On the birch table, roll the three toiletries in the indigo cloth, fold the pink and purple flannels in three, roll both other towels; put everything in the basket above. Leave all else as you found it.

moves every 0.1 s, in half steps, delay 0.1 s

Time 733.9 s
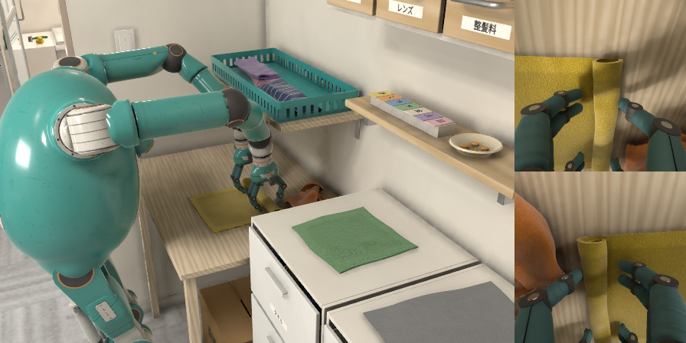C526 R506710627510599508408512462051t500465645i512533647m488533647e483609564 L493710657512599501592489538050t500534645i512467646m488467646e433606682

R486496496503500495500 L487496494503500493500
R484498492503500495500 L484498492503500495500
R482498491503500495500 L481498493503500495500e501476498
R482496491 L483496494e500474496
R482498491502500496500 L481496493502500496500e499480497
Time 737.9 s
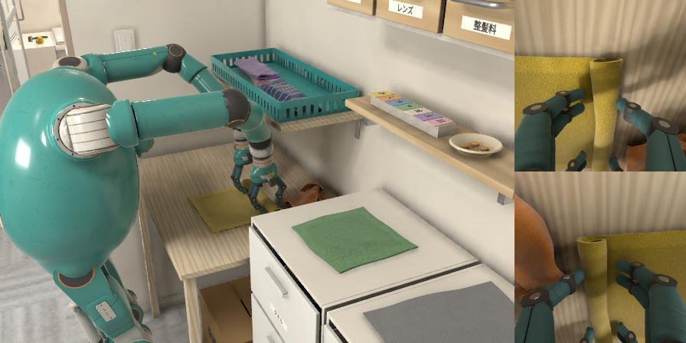C526 R505710627509599510408512462044t500468645i512530646m488530647e483608563 L493710657512599500592489538045t500531645i512469646m488470647e433606683

R483498494 L485498495
R484498492 L483498494
R482498491 L481498493
R480498491 L480498491
R477500492 L478498490
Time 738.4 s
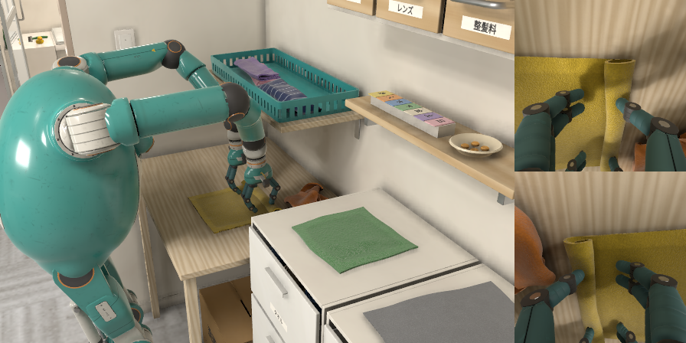C526 R500710625509599510408512462044t500468645i512530646m488530647e484605563 L488710655513599500592488538045t500531645i512469646m488470647e432603684

R477500492 L476500491
R479500492 L477500492
R483500494e496486503 L485500495
R491500496 L493500497
hold
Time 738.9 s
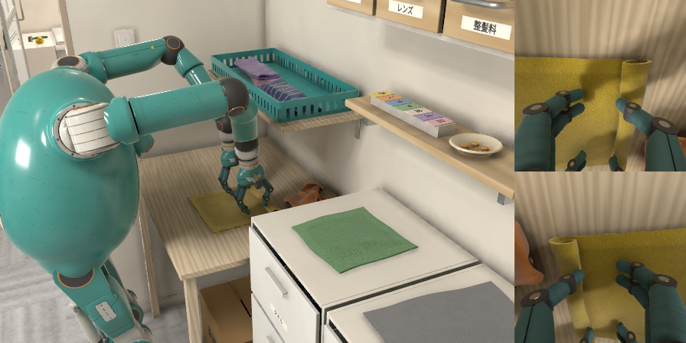C526 R495710623509599510408512462044t500468645i512530646m488530647e483601562 L483709653513599500592488538045t500531645i512469646m488470647e431600684

hold
hold
hold
hold
R507498503503500493500 L507496503503500493500
R514494507506500487500m500501499 L514494507504500486500t500501500e505480489
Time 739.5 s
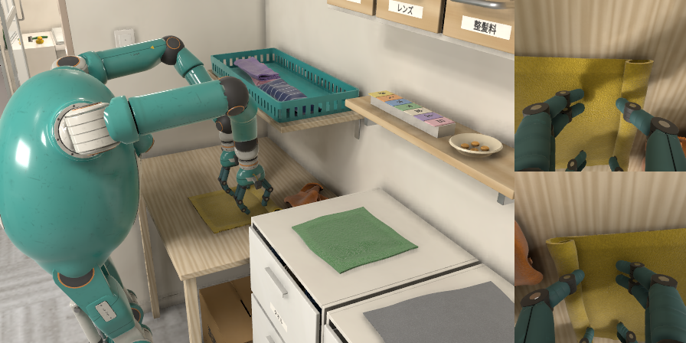C526 R496710623511599511408515462044t500468645i512530646m488530647e483600563 L484709653515599501592486537045t500531645i512469646m488470647e431600684

R519492507507500486500 L521492508505500485500e506480487
R524492509504500486500t500499500i500501500m500501500 L523494508507500486500m500499500
R526496510502500490500 L526498510504500491500
R528500511m500501500 L526500510t500501500i500499500
R524502509i500501500 L523502511
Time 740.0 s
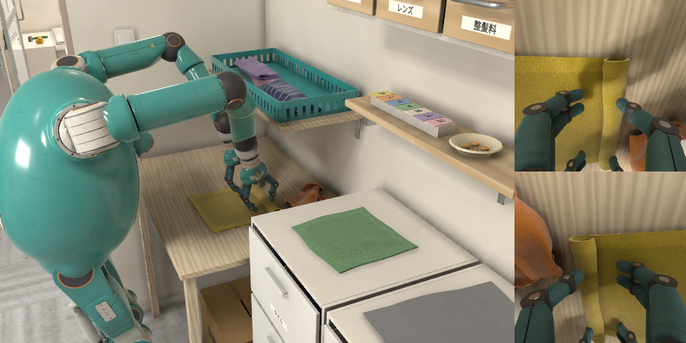C526 R503708626521597514410525463046t500468645i512531646m488531647e482599565 L490708656524597505590476537046t500532645i512469646m488469647e433598682

R521502508 L522502510
R518504509498500504500 L518504509498500504500
R514506507496500509500i500499500 L515506505497500507500
R511508505497500512500i500500501 L512508503496500509500
R507508503497500512500i500500501 L507508503495500511500m500501500
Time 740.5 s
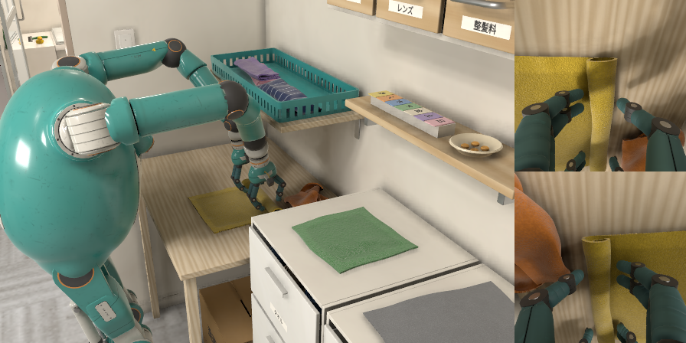C526 R507709628516598512409520463046t500468645i512531646m488531646e483604564 L495709658521598503591480537047t500533645i512469646m488469647e433602682

R504506502495500511500t500504500i500497500m500497500 L504508502494500513500t500496499i500503500m500504499
R502506501495500511500t500503500 L502506501495500511500t500497500m500503500
R500504500498500508500i500496499m500498500 L498504499497500507500t500497500m500503500
Rt500507498i500493498m500494499 L498502499498500504500t500492499i500506499m500506499
R498500499499500502500t500500501i500499500m500500501e497496505 L496500498t500499500i500501500m500501500
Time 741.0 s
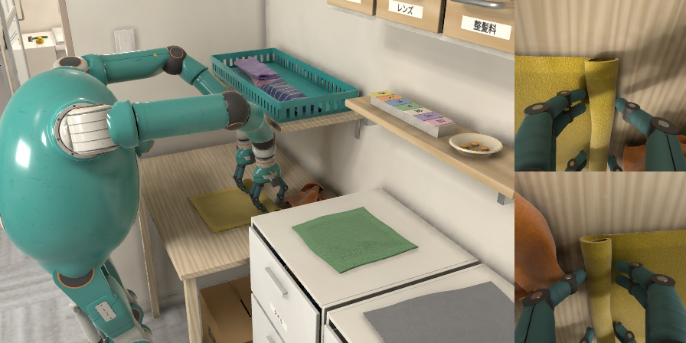C526 R507711628507599509408510462039t500471645i512527646m488529646e483611564 L495711658511599499592490538039t500529645i512472646m488473647e433608682

R496500498t500504500i500497500m500496500 L495500497501500503500t500495499i500505499m500505499
R495500497499500502500t500501501i500499501 Lt500499501i500502501m500502501
R495502497 L496502498499500502500t500498500i500502500m500502500
R496502498t500507498i500494499m500494499 L495502497t500493499i500505499m500505499
R496500498t500504500i500495500m500496500 L495500497t500496500i500505500m500504500
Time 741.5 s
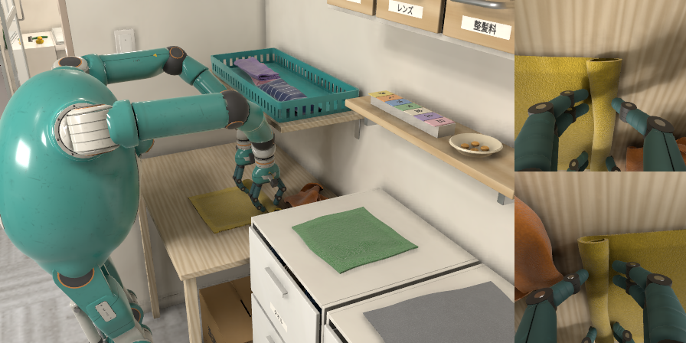C526 R506711627506599509408509462032t500475645i512524646m488525646e483610564 L494711657509600499592492538031t500524645i512476646m488477646e433608682

R495500497m500496500 L496500498
R495500497t500502502i500496501m500497501 L496500498t500498501i500503501m500503501
R495500497t500503501m500496501 L495500497t500500501i500501500m500501500
R496500498t500504500i500495500m500496500 L494500499t500494499i500504499m500505499
R495502497t500502500i500499500m500498500 L494500499501500498500t500488496i500509497m500510497
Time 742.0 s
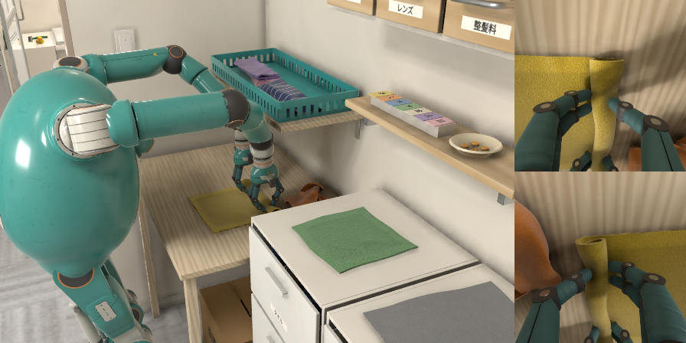C526 R505711627506599509408509462021t500481646i512518647m488519647e483609563 L492711657510600499592492538022t500520645i512481646m488481646e433607682

R495502497501500498500t500507497i500494498m500495498 L496500498t500484494i500512496m500513496
R495500497502500496500t500513495i500490496m500490496 L495500497502500496500t500487495i500511497
R495500497502500496500t500516493i500487495m500488495 L495500497t500490496i500508498m500510497
R496500500502500496500 L496500498502500496500i500506499
R498500499500500496500t500508497i500493498m500494498 L498500499502500496500t500491497
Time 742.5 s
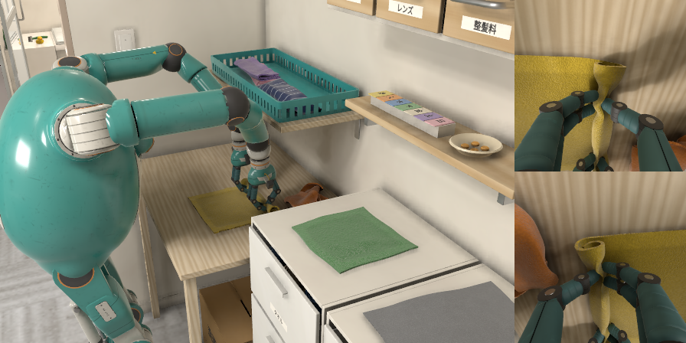C526 R503711626509599510408512462001t500491641i512510644m488510643e483607563 L491711656513599500592488538005t500510642i512490644m488486646e433605682

L498500499i500506498m500511496
Ri500493498 Lt500491496
Rt500508497m500494499 Lt500490496i500507498m500512496
Ri500492498
Ri500492497m500493498
R500500500501500498500t500509496i500491497 L500500500501500498500t500490496m500513495
R500500500500500496500t500510496m500493498 L500500500504500497500i500507497
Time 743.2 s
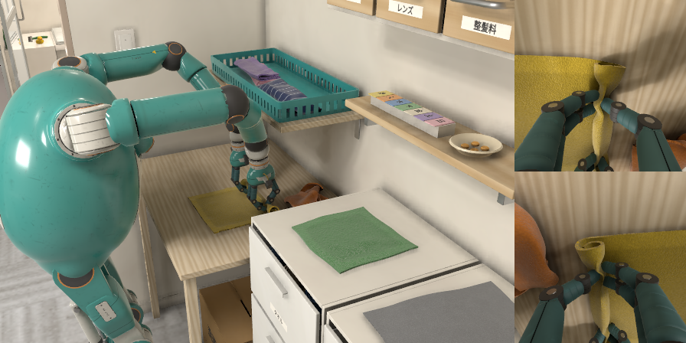C526 R503711626510599510408513462001t500491643i512509645m488509644e483606564 L491711656514599500592487538004t500510643i512491645m488487646e433604682

R500498500500500496500 L500498500504500497500
R497498501501500494500 L500498500504500495500t500489495
R500496500504500486500i500490496m500492497 L500498500508500488500
R498494499508500477500t500511495 L498496499510500478500
R496492498510500474500e490468511 L496492500510500474500e498474499
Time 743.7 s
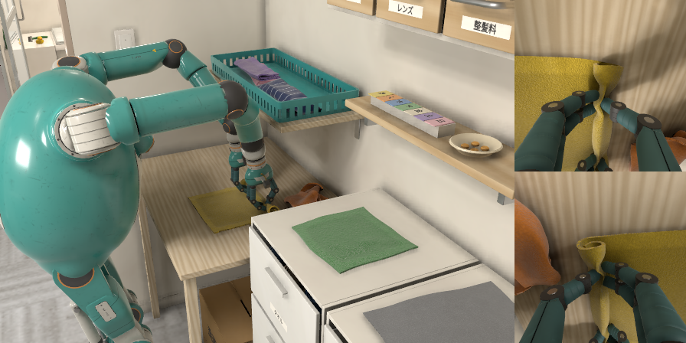C526 R503711626519597512410522463000t500492643i512509645m488509645e482601566 L491711656521598506590478537004t500509643i512491645m488487646e434599680

R497492496510500474500e498484499 L494490499510500474500e490494515
R497492496510502474500e503498493 L496492498510500474500e486512524
R498492499511502472500m500492497e503504493 L498492499511500472500e486520524
R498494499511500472500e502508496 L500494500511500472500e491522520
R498498499510500474500 L498498499510500474500
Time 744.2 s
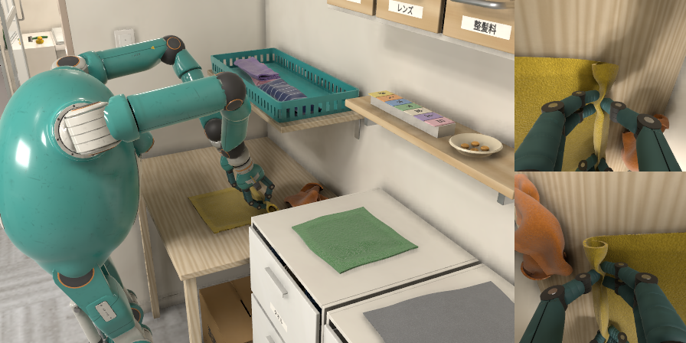C526 R503708626543588521419548467000t500491643i512509645m488508645e482600565 L490708656545588515582453533003t500509643i512491644m488487646e431602685

R498498499509500476500 L498498499510500474500
R496498498512500475500 L497498501512500475500
R496500498512500475500 L496500500512500475500
R496502498508500479500 L495500497508500477500
R498502499498500499500 L498504499500500500500e502500496
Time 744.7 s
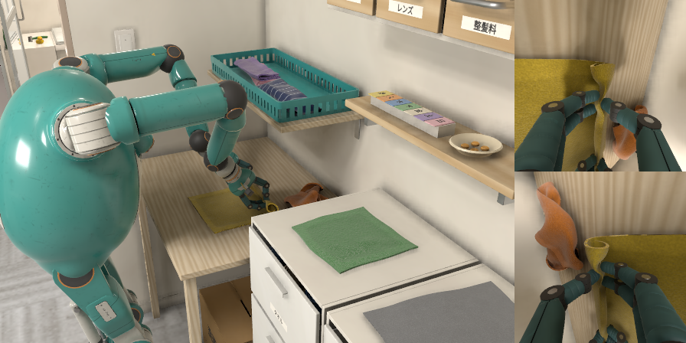C526 R502708626562573530432568472000t500491644i512508645m488508645e482606566 L490707656564573523568432527003t500509643i512491644m488487646e429611688

R498506499490500522500 L500508500492500523500e507470490
R501506498487500532500 L500506500487500532500e505460489
R498510499489500532500 L496508498486500533500
R497502501492500523500t500511495 L498502499489500523500
R496500498495500515500t500510495m500493497 L496500498494500513500t500490496
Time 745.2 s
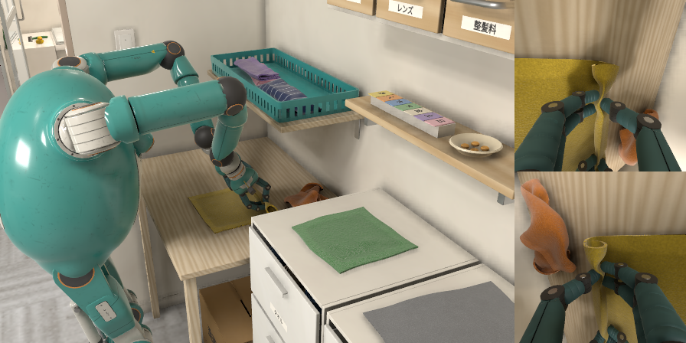C526 R501709625546586523420551467000t500492643i512509645m488508645e482600566 L489709655548586516580449532003t500508643i512491645m488487646e431603685

R495498497498500510500t500507497i500494498m500496498 L495498497496500509500t500494498i500505499m500510497
R495498497497500507500t500498500i500502500m500502500 L495496497496500509500t500502501i500499501m500502499
R493498497497500507500t500492502i500506501m500506501 L495498497497500507500t500508503i500495502m500498500
R494498499497500507500t500491502i500507501m500507501 L495498497497500507500t500510502i500493501m500496499
R494500499497500507500t500490502i500508501m500508502 L493498497497500505500t500510502i500492501m500495500e503488493
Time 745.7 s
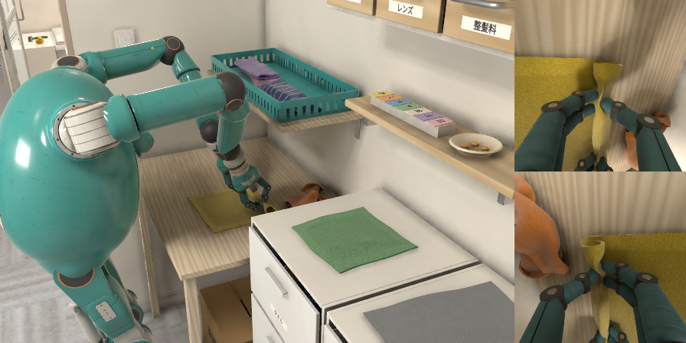C526 R500709625538590520416543466007t500488644i512512646m488512646e482598565 L487709655540591513584458534009t500513645i512488646m488486647e431600685

R493500497t500494501m500506501 L493500497498500504500i500495500
R491498496498500504500t500496500i500504500 L491500496500500504500i500496500m500497500
R491498496498500504500t500497500i500504500m500504500 L490500498500500504500t500503500i500496500m500496500
R490500498498500504500t500497500 L490500498498500504500
R488500497498500504500t500498500 L491500496498500504500
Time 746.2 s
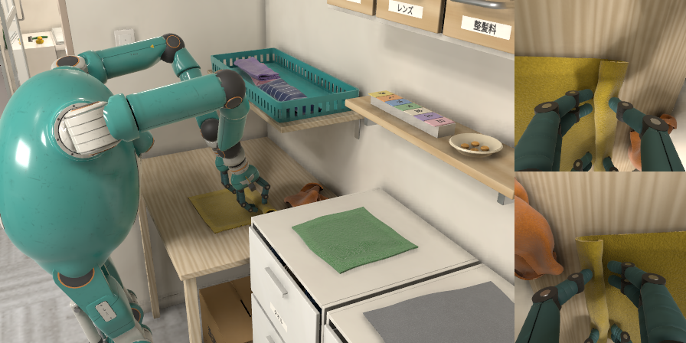C526 R497709624534592518415538465023t500479646i512519647m488519647e481597565 L485709654537592512586462535024t500522646i512480647m488480647e431598684

R488500497498500504500 L489498495497500505500m500499500
R489500495497500505500 L487498494497500505500
R487502494498500508500 L487500494497500505500
R486502493499500506500e499492502 L487502494497500505500
R486502493497500505500e498492504 L486502493497500507500
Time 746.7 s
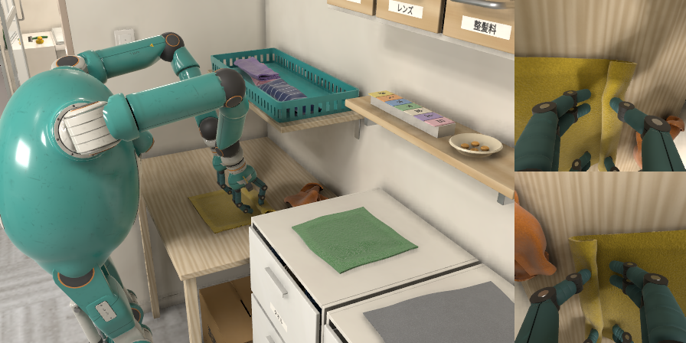C526 R494709622529594517413533464026t500478646i512521647m488521647e481596565 L482709652532594510587467536027t500523646i512479647m488479647e431597684

R486500496497500507500 L485502495497500507500
R488498497497500507500 L488500497497500505500
R491500496497500505500 L491500496497500505500
R495502497498500504500
L500500500499500502500
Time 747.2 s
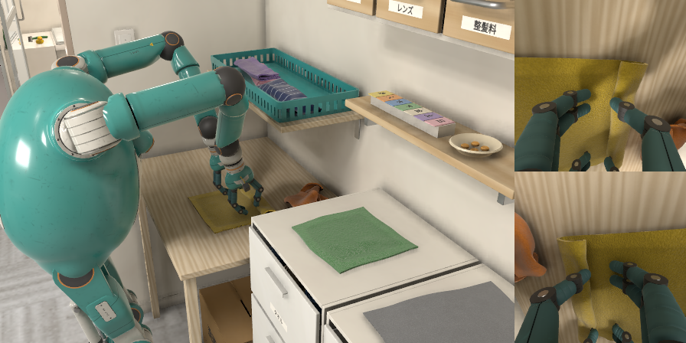C526 R490709621524596514411528463026t500478646i512521647m488521647e482596565 L478709651527596507589472537027t500523646i512479647m488479647e431597684

L500502500
hold
hold
hold
R487496494497500507500 L486496493498500508500e501490494
R470494488494500513500 L470494488495500515500e500484496
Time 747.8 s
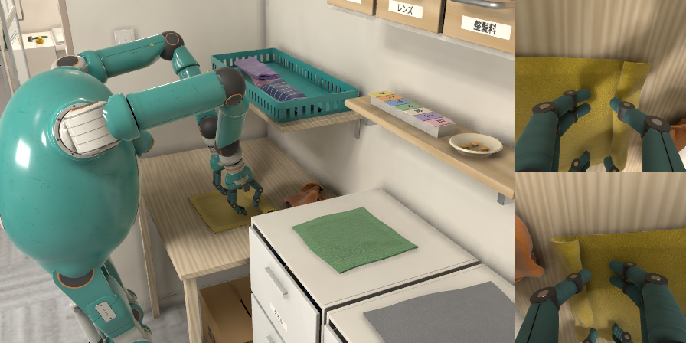C526 R490710621523596513411526463026t500478646i512521647m488521647e482595565 L478709651525596507589474537027t500523646i512479647m488479647e431596684

R458492482495500515500 L458492482493500514500e497484501
R449496478494500517500 L448496480493500514500
R444498478493500514500 L444498478495500515500
R442504477493500514500 L445502476495500515500
R448510480495500515500e501506498 L449508478493500514500
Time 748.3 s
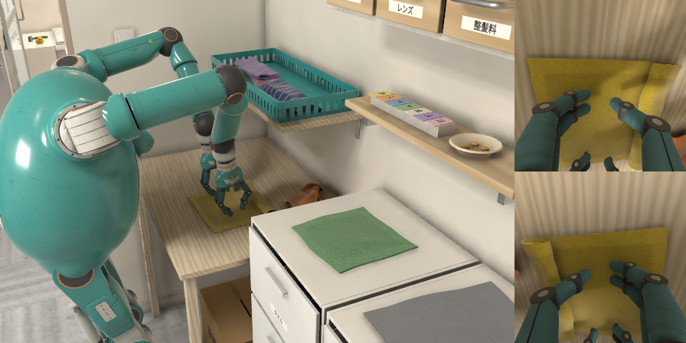C526 R476708615509599508408511462026t500478646i512521647m488521647e482594562 L464708645511599502592489538027t500523646i512479647m488479647e430594685

R461510484495500515500 L459510483493500514500
R476512491 L476512491495500511500
R489512495497500505500 L487512494
R493510497 L495510497499500502500
R493508497499500502500 L493508497499500502500
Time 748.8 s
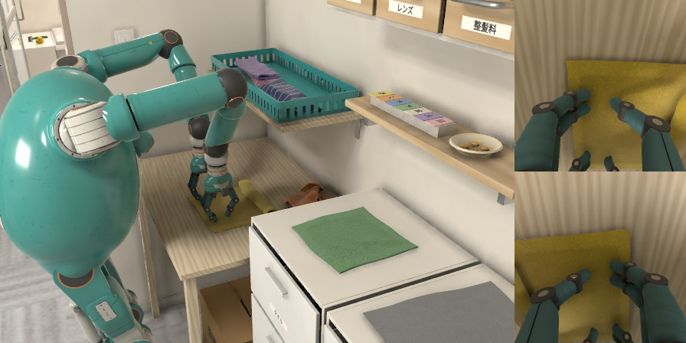C526 R469711612500600504408502462026t500478646i512521647m488521647e483596562 L456711642503600497592499538027t500523646i512479647m488479647e430596685

R485506495 L485506495
R477502492 L477502492e503494495
R470500488 L470500488
R465500486 L465498486
R463500485 L463500485
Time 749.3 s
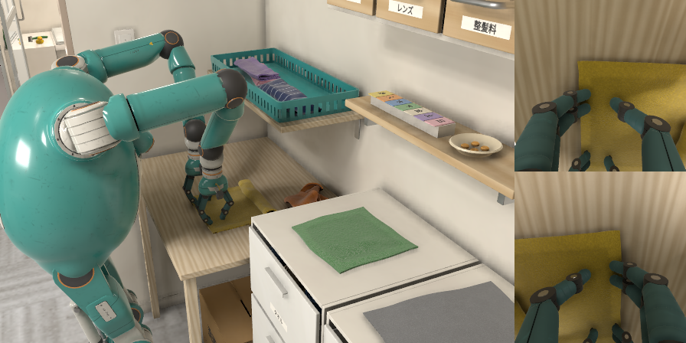C526 R463712609499600504408501462026t500478646i512521647m488521647e482596563 L450712639502600497592499538027t500523646i512479647m488479647e430596685

R463500485e492492512 L463500485
R468500487e494492513 L468500487
R476498491 L476498491
R486494493 L487494494
R498486499501500498500 L498486499501500498500
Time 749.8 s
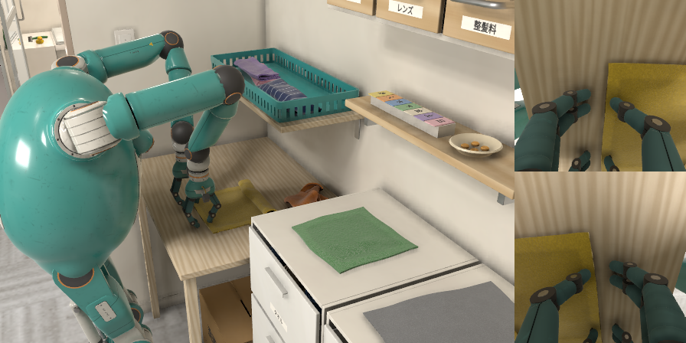C526 R454712606499600504408501462026t500478646i512521647m488521647e481594566 L442712636502600497592500538027t500523646i512479647m488479647e430596685

R500484500 L500484500
R500486500501500498500 L500486500501500498500
R500492500 L500492500
R500498500
L500500500
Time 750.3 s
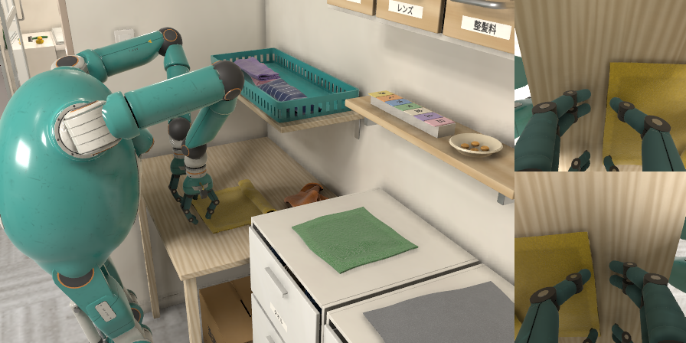C526 R454709606501600504408502462026t500478646i512521647m488521647e481592565 L442708636503600498592498538027t500523646i512479647m488479647e429594686

hold
R504500502 L504500502e503494493
R520500509 L521500508
R539502516 L538502514
R551506520497500501500 L551506520501500503500
R552508520 L553508523
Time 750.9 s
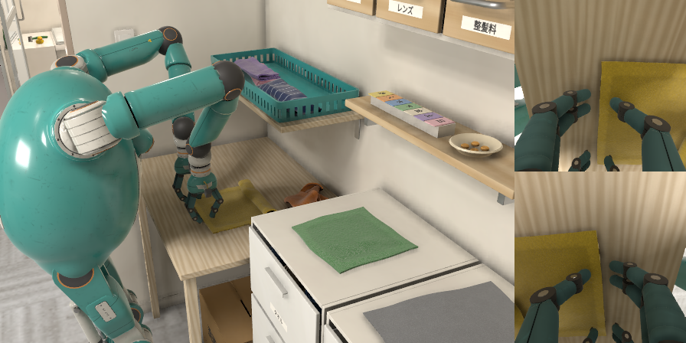C526 R458709608501600505408502462026t500478646i512521647m488521647e481592564 L446708638503600498592498538027t500523646i512479647m488479647e430593685

R541510517 L541510517
R524514509499500502500 L524514509500500500500
R513514506 L514514504
R507512503 L507512503500500500500
R495506497e495498506 L495506497e503500493
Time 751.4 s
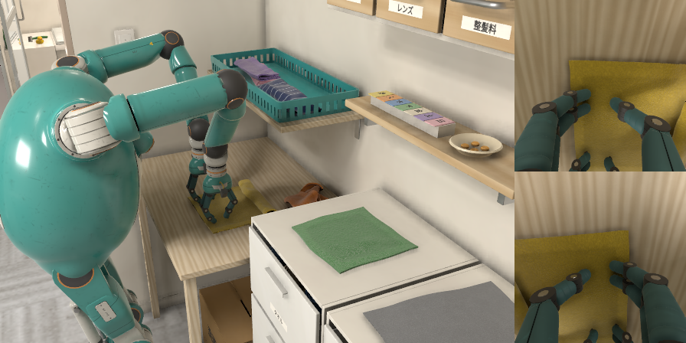C526 R468712612499600503408500462026t500478646i512521647m488521647e483598563 L456712642502600498592499538027t500523646i512479647m488479647e431597684

R482502491 L479502492e502494492
R468502487 L468500487t500499500e502494496
R461502484 L463502485e503498499
R461500484 L461500484e501500498
R463500485 L463498485
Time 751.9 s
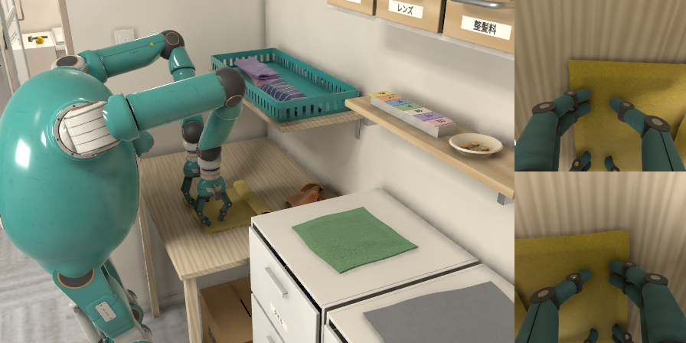C526 R461713609499600503408500462025t500478646i512520646m488520646e481595566 L449713639502600498593499538026t500522646i512479646m488479647e431596683

R467500486 L468500487
R474500490i500502501 L476500491
R486494496m500501500 L486494496
R496488500501500498500 L495486497
R500482500i500501500 L500482500501500498500
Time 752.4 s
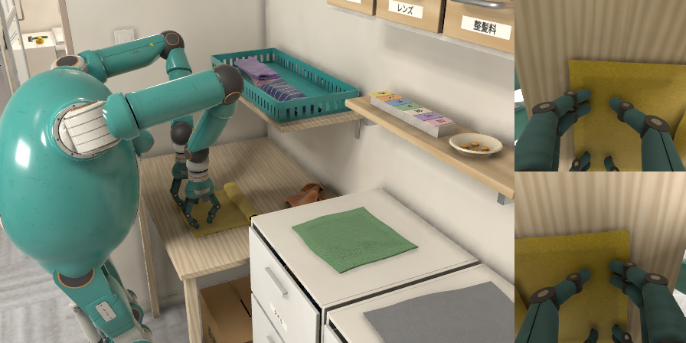C526 R454712606500600503408501462026t500478646i512521647m488521647e480594566 L442712636502600498592499538026t500522646i512479647m488479647e431595684

R500484500501500498500 L500484500
R502490501501500498500i500499500 L500492500501500498500
Ri500499500
hold
hold
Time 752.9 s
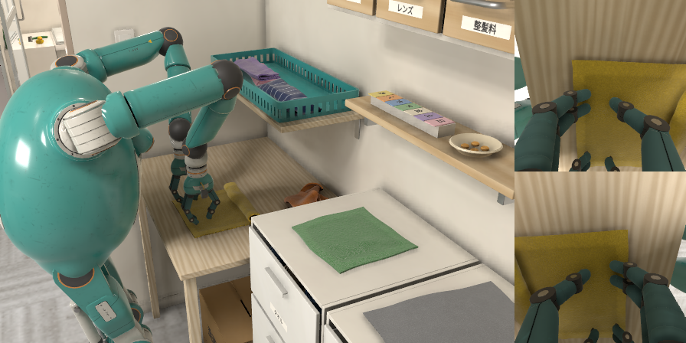C526 R455709606501600504408502462026t500478646i512521647m488521647e480592566 L442709636503600499592498538026t500522646i512479647m488479647e430594684

R515496505i500501500 L517496506t500501500e503488495
R533492514501500498500t500499500m500501500 L533492514t500502500i500499500m500499500e500484496
R554490521 L553488523501500498500e496484498
R569486528i500501500 L570486529e495488502
R572488530503500499500t500499500m500501500 L574488531499500497500i500499500m500499500e496496505
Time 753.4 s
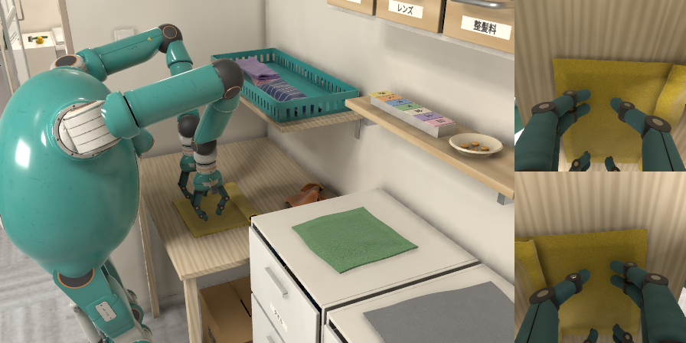C526 R466707611502600504408503462028t500477646i512522647m488522647e481591563 L454706641504600499592497538028t500523646i512478647m488478647e430590684

R573492528t500498500i500502500m500502500 L572492530t500502500i500498500m500498500e499506506
R570496529 L570496529e502516505
R567500527499500502500t500498500i500503500m500502500 L567500527499500502500t500502500i500498500m500497500e503524504
R565500526m500502500 L564502528i500498500m500498500
R561502525t500498500i500502500m500502500 L561504525t500502500i500497500m500498500
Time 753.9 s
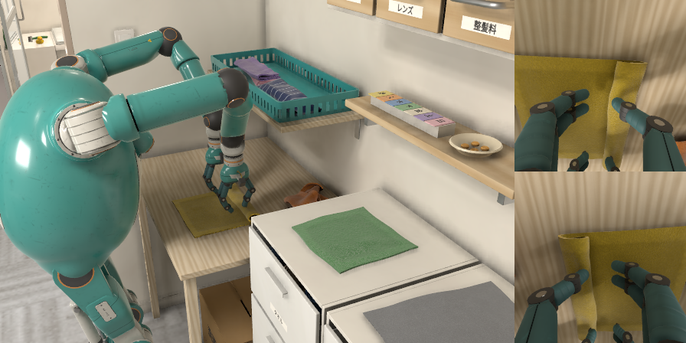C526 R485706619501600505408503462033t500475646i512525647m488524647e484597560 L473705649504600498592497538033t500526646i512476647m488475647e430595685

R548504520499500502500t500498500m500502500 L547504518499500502500i500498500
R533502515 L532502513m500499500
R516502508 L516500508
R504500502
hold
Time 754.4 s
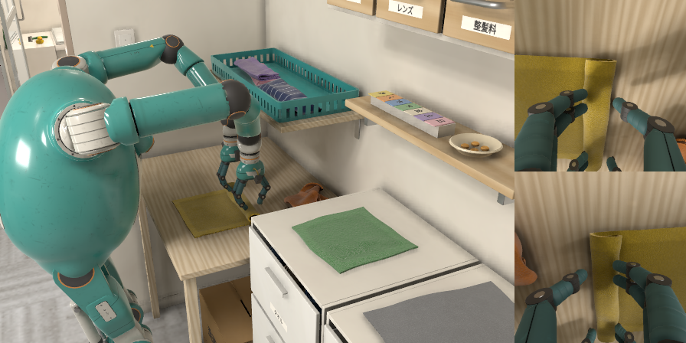C526 R493706622500600504408502462036t500473646i512526647m488526647e484602560 L480706652503600498592498538036t500527646i512474647m488474647e431600685

hold
R498502499499500502500t500497500i500504500m500504500 L500502500499500502500t500504500i500496500m500496500
R494506499497500505500 L500506500497500505500
R492510498497500507500t500493500i500507500m500507500e499508506 L499510497497500505500t500507500i500493500m500493500
R493512497497500505500t500497500i500503500m500503500 L499512497497502505500t500503500i500497500m500497500
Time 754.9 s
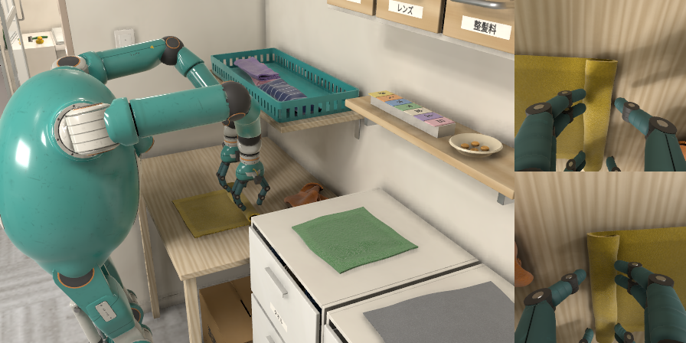C526 R492707622498600503407499462041t500470646i512529647m488529647e484603560 L480707652500600497592501538042t500530646i512471647m488471647e431601685

R496514498t500496500i500504500m500504500 L496516498t500504500i500496500m500496500
R498518499t500497500i500503500 L497518501m500497500
R500520500 L499518502
R500518500t500499500 L500516500m500499500
R498510499499500502500 L498512499
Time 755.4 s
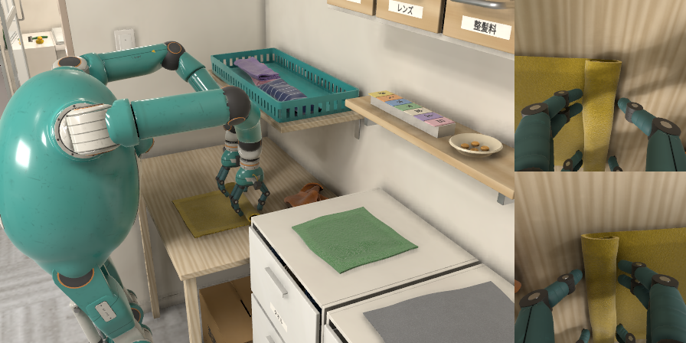C526 R491712621496600502408497462051t500465646i512534647m488533647e484607562 L480712651498600496593503537051t500535646i512467647m488466647e432605684

R498504499i500499500m500499500 L498506499499500502500t500499500i500501500
Rt500505499i500495499m500496499 Lt500495499i500504499m500504499
R498500499499500502500t500504500i500496500m500496500 L498500499t500496500i500504500m500504500
R496500498t500504499i500497499 L496500498t500497499
R495500497t500510498i500492498m500493499 L495500497499500502500t500491498i500507499m500507499
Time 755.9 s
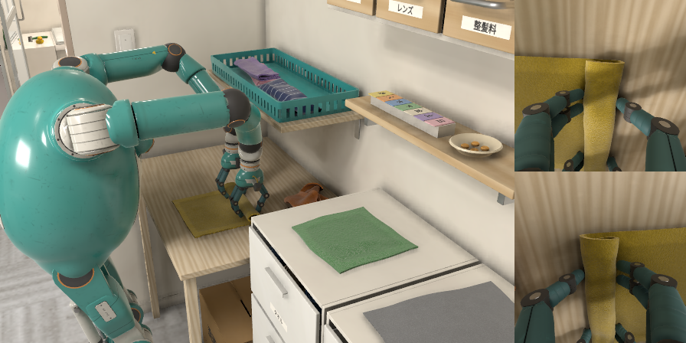C526 R490713621495600501408496462044t500469645i512530647m488530646e484608562 L479712651498600495593504537044t500531645i512470647m488470647e432606684

R495500497t500516496i500487497m500488497 L495498497t500485496i500512497m500512497
R495500497t500501501i500498500m500497500 L495500497t500483496i500513497m500513497
R493500497t500499501i500501501m500500501 L495500497t500487497i500511498m500511498
R493500497499500502500t500503500i500497500m500496500 L493500497t500490498i500509499m500509499
R494500499t500513496i500490498m500490498 L494500499t500493499i500508499m500508499
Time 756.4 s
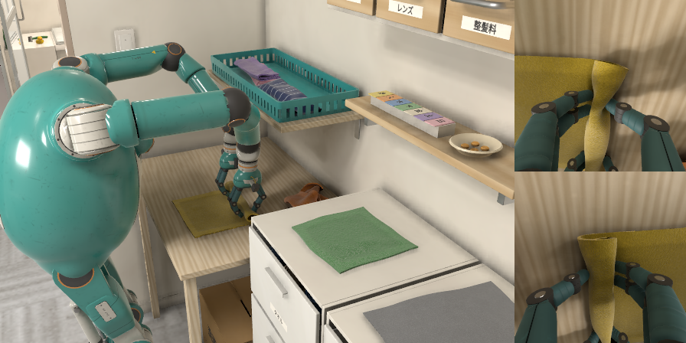C526 R489713620495600501408495462032t500475645i512525646m488525646e484608561 L478712650497600495593505537014t500514641i512483644m488483644e432606684

R494500499t500515495i500488497m500488497 L494500499t500494499i500507499m500507499
R495500497t500512496i500490497m500490497 L495500497t500494499i500506499m500506499
R496498498501500498500t500508498i500492498m500492498 L495500497i500506499m500506499
R495498497t500506499i500494499m500494499 L495500497t500493498i500506499m500507499
R495500497t500506499i500494499m500494499 L494500499t500492497i500507498m500507498
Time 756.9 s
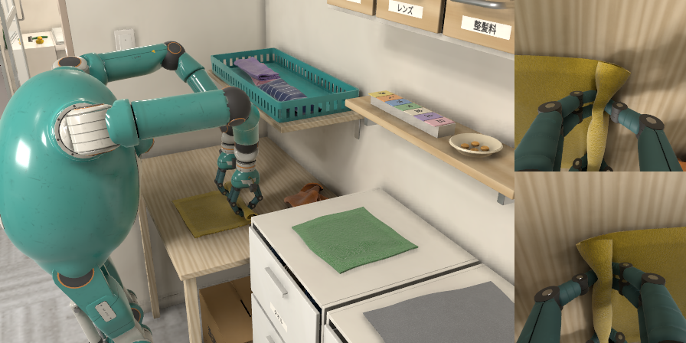C526 R487712620495600501408495462007t500489641i512513643m488513643e484607561 L476712650497600495593505537005t500510642i512489644m488488644e431605685

R496500498501500498500t500507498i500493499m500494499 L494500499501500498500m500508498
R496500498m500493498 L496500498502500496500t500491497i500507498
R495498497502500496500t500508497i500492498 L496500498502500496500
R495500497502500496500t500509497m500493498 L496502498502498496500i500507498
R498500499502500496500i500492497m500493498e496488505 L496500498502500496500t500490496i500508497m500509497
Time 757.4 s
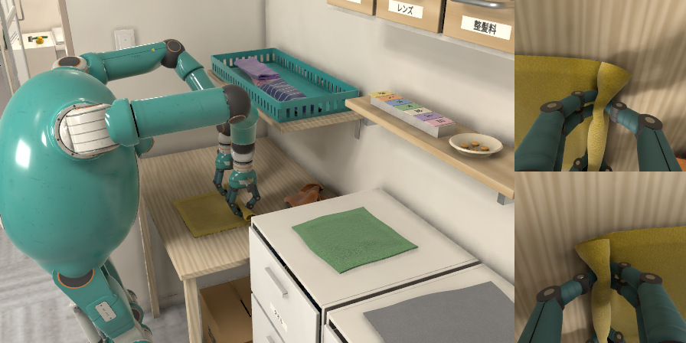C526 R486712619497600503408498462005t500489642i512512645m488512644e484605561 L475712649499600496593502538004t500510643i512490645m488489645e431603685

R499500497502500496500m500492498 L496500498502500496500
Rt500510496i500491497
Lt500489495i500508497
Rm500492497
Rt500511496i500491497m500491497
hold
R502500501501500498500i500490497 L498502499501500498500
